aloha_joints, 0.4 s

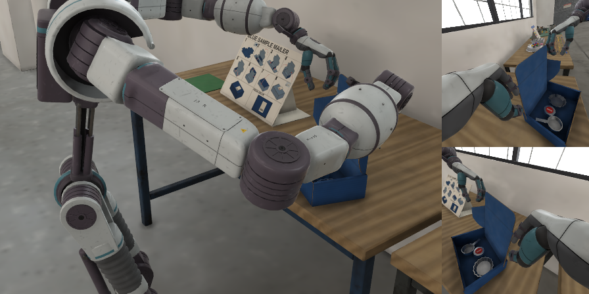R joints 69 53 -61 94 94 -49 -1, 728 -178 1067, -9 37 -92, 81 57 15, 20, tips 22 38 152, 30 78 154, 6 79 154. L joints 81 56 -79 95 100 -40 0, 728 173 1068, -9 -38 -92, -82 56 -15, 27, tips 22 -32 153, 29 -80 154, 6 -80 154. Torso joints 557. Base. Camera -28 -1406 1741, 22 86 -47, 97 -26 -2
[1.408, 0.969, -1.375, 1.660, 1.749, -0.699, -0.004, 0.23, 0.022, -0.032, 0.153, 0.029, -0.080, 0.154, 0.006, -0.080, 0.154, 1.196, 0.926, -1.069, 1.648, 1.636, -0.851, -0.013, 0.17, 0.022, 0.038, 0.152, 0.030, 0.078, 0.154, 0.006, 0.079, 0.154, 0.557, 0.000, 0.000, 0.000]

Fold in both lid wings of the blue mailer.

[1.341, 0.995, -1.334, 1.612, 1.879, -0.650, 0.124, 0.18, 0.022, -0.038, 0.152, 0.030, -0.078, 0.154, 0.006, -0.079, 0.154, 1.132, 0.947, -1.028, 1.600, 1.739, -0.796, 0.145, 0.17, 0.022, 0.039, 0.152, 0.030, 0.077, 0.154, 0.006, 0.079, 0.154, 0.558, 0.000, 0.000, 0.000]
